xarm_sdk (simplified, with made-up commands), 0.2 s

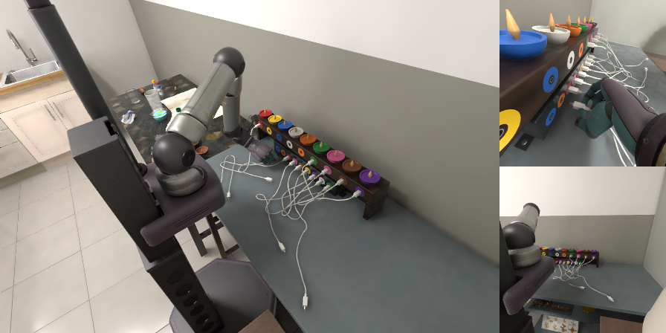R 492 132 27, 51 -15 -85, -1 -99 17, 2, tips 18 35 107, 18 58 109, 7 45 62, -10 43 56, -22 42 50. Base. Camera -40 -634 801, 35 67 -65, 82 -55 -13
arm.set_servo_cartesian([492.1, 132.0, 26.8, 168.6, -30.3, 5.0])
arm.set_gripper_position(14)
arm.move_thumb(18.4, 34.7, 107.0)
arm.move_index(18.3, 57.9, 108.8)
arm.move_middle(6.7, 44.9, 62.0)
arm.move_ring(-9.9, 43.0, 55.7)
arm.move_little(-21.9, 41.7, 50.4)
base.move(0.0, 0.0, 0.0)

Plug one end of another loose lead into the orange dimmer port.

arm.set_servo_cartesian([501.2, 130.7, 26.3, 168.2, -32.3, 6.7])
arm.set_gripper_position(3)
arm.move_thumb(19.4, 47.7, 100.0)
arm.move_index(21.2, 44.0, 100.7)
arm.move_middle(6.7, 44.8, 62.1)
arm.move_ring(-10.2, 43.6, 55.3)
arm.move_little(-21.5, 41.6, 50.3)
